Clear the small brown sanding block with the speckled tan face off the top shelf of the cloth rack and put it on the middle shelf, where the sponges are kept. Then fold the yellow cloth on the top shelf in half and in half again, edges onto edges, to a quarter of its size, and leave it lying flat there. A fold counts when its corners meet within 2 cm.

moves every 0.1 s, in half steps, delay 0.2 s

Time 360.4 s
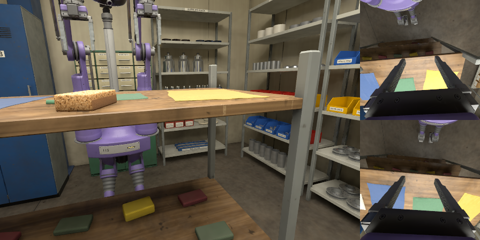C513 R404470432500600500595500530080e363460501 L465462459500600500595500530080e445460527

hold
R515508476492502499500
R537520439479506497500
R551528411471510496500
R558530400469510496500
R560530398467510496500
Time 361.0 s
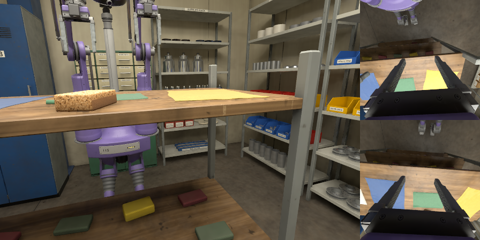C513 R409473423501600490596501527080e363461500 L465462459500600500595500530080e445460527

R561530395465512494500
R561530395465512494500
R560530398465510494500
R560530398465510494500
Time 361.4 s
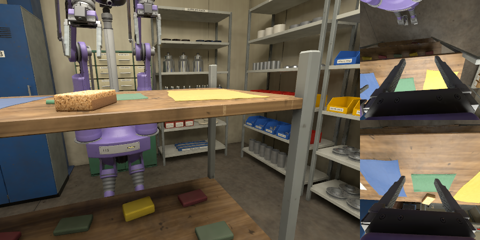C513 R422480400502594466598504518080e367462496 L465462459500600500595500530080e445460527

R560528398465510496500
R560528398465510496500
R560528398465510494500
R558526398465512494500
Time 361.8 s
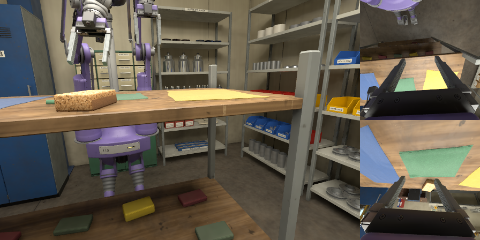C513 R437487375501580440600505508080e375466488 L465462459500600500595500530080e445460527

R558526398465512494500
R556526402467510496500
R553524409469508496500
R536516435477506497500
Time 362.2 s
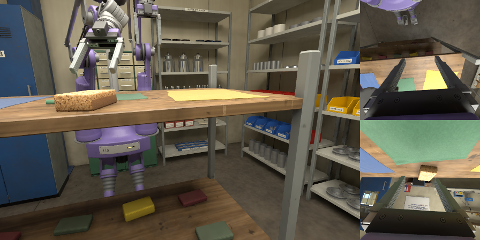C513 R449493353498563422600502499080e385474478 L465462459500600500595500530080e445460527

R515508472
hold
R498498502498500500500
hold
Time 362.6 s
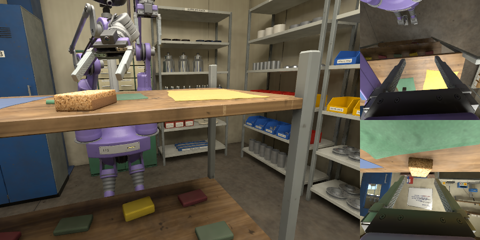C513 R454495344496555417600500496080e390480473 L465462459500600500595500530080e445460527

hold
R499510494
R496526486
R497536476
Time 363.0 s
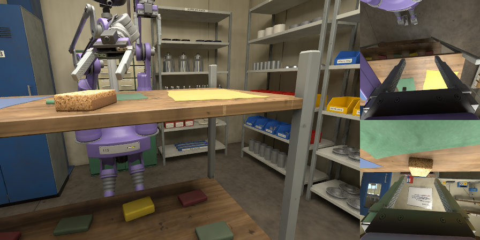C513 R454496344496554416600500496080e390479473 L465462459500600500595500530080e445460527

R498534466
R499530464
R499526464500500500494
R499518474
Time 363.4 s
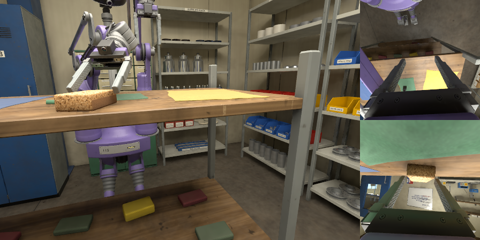C513 R454503337496554416600500496080e392483469 L465462459500600500595500530080e445460527

hold
R500500500500500500494
hold
R500500500500500500494
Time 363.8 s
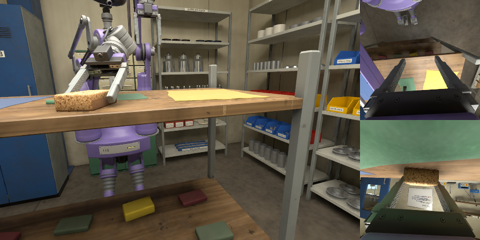C513 R453506334496554416600500495069e393486467 L465462459500600500595500530080e445460527

hold
R500500500500500500494
hold
R500500500500500500494
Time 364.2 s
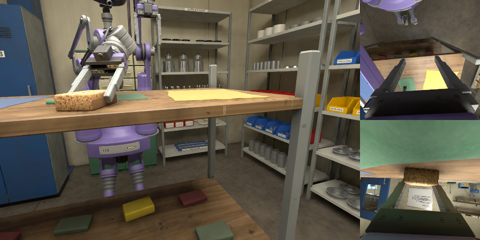C513 R453506334496554416600500495062e393486467 L465462459500600500595500530080e445460527

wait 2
R502476512
R502452528
R497442543
R493442555502498500500
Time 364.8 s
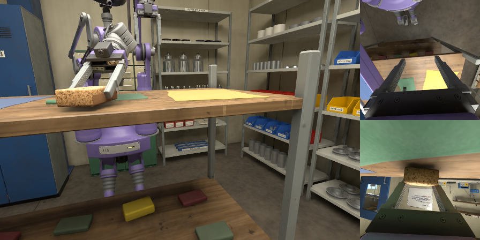C513 R453502335496554416600500496061e393485467 L465462458500600500595500530080e445460527

R480460583506496499500
R467482607510494501500
R459496620512492500500
R459500622512492500500
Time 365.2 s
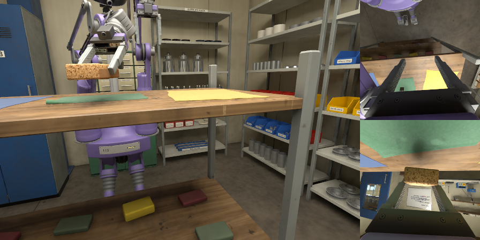C513 R449492354498558418600500498061e383471482 L465462459500600500595500530080e445460527

R459502622512492502500
R459502622512492502500
R459502622512494500500
R459500622514494500500
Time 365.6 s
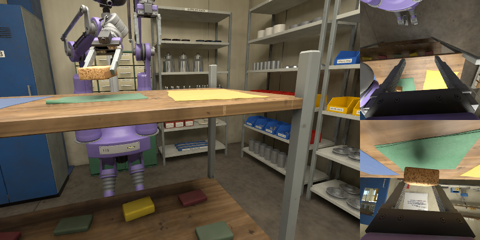C513 R440492381503564423600501505061e365461501 L465462459500600500595500530080e445460527

R459500622514492502500
R459500622512492502500
R461500622512492500500
R459500622512492500500
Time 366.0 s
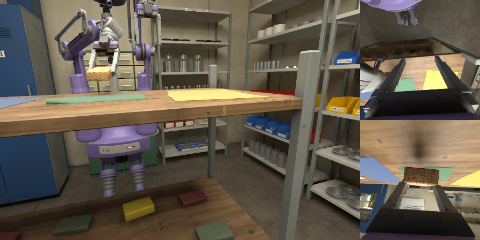C513 R433492405506570429599501510061e352459513 L465462459500600500595500530080e445460527

R459500622512492502500
R463506622514492502500
R476530612512492500500
R490560596510492501500
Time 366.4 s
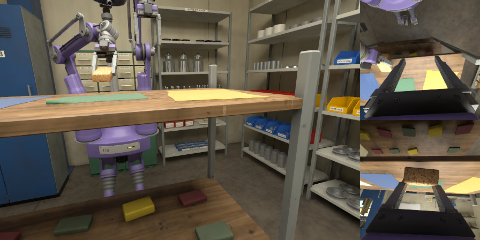C513 R424493432510576436599501516061e332462523 L465462459500600500595500530080e445460527

R512590563506492501500
R532610532504494501500
R542618515504496499500
R544620511502496500500
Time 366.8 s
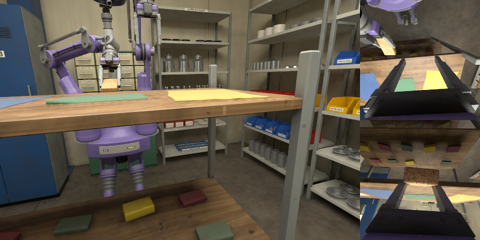C513 R424512450513579441597500522061e319467522 L465462459500600500595500530080e445460527

R543620509500494500500
R543618509502494500500
R541618509502494500500
R543618507
